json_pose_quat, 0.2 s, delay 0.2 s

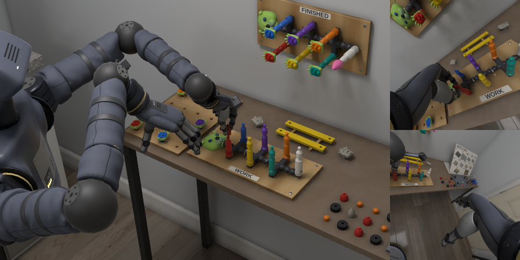R 433 -88 324, 0 0 -100, 100 0 0, 96, tips 15 -12 123, 21 106 124, 4 106 125, -13 107 122, -28 104 102. L 588 241 121, 0 0 -100, -61 -79 0, 3, tips 16 -34 124, 16 -60 125, 7 -45 63, -10 -42 56, -22 -42 51. Base. Camera 485 -1261 1205, 1 81 -58, 100 -5 -7
{"right": {"position": [0.433, -0.088, 0.324], "rotation": [0.000, 0.707, 0.707, 0.000], "gripper": 0.096, "thumb": [0.015, -0.012, 0.123], "index": [0.021, 0.106, 0.124], "middle": [0.004, 0.106, 0.125], "ring": [-0.013, 0.107, 0.122], "little": [-0.028, 0.104, 0.102]}, "left": {"position": [0.588, 0.241, 0.121], "rotation": [0.002, -0.947, 0.321, 0.001], "gripper": 0.003, "thumb": [0.016, -0.034, 0.124], "index": [0.016, -0.060, 0.125], "middle": [0.007, -0.045, 0.063], "ring": [-0.010, -0.042, 0.056], "little": [-0.022, -0.042, 0.051]}, "base": [0.000, 0.000, 0.000]}

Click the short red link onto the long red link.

{"left": {"position": [0.587, 0.243, 0.116], "rotation": [0.008, -0.947, 0.321, -0.003], "gripper": 0.000, "thumb": [0.016, -0.050, 0.119], "index": [0.019, -0.043, 0.119], "ring": [-0.010, -0.043, 0.056]}}
